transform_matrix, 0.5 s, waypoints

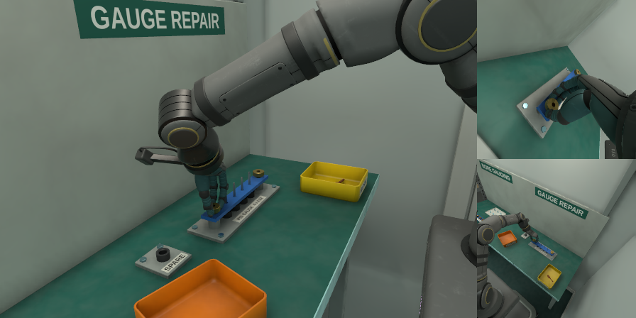R 524 108 850, 0 1 -100, 19 -98 -1, 17, tips 11 24 104, 21 54 105, 5 53 105. Base. Camera 199 551 1142, 48 -80 -35, -86 -51 -3
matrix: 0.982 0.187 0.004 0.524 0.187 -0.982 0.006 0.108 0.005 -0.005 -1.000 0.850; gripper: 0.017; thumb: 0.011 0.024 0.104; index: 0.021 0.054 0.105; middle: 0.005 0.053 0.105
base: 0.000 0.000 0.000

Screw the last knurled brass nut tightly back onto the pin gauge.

matrix: 0.931 -0.365 0.000 0.525 -0.365 -0.931 -0.005 0.110 0.002 0.004 -1.000 0.851; gripper: 0.002; thumb: 0.019 0.038 0.100; index: 0.019 0.046 0.103; middle: 0.005 0.046 0.102
